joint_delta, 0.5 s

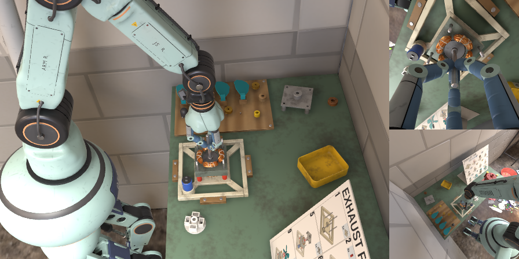R joints 11 10 129 2 33 -5, 338 -70 116, 0 -1 -100, 99 -14 0, 2, tips 0 -8 146, 8 5 146, -8 5 146. Torso joints 275. Base. Camera 215 -779 1035, 8 64 -77, 96 -25 -10

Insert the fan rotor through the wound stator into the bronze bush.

R500499500500501500516t500489500i509506500m490505500 B500500500
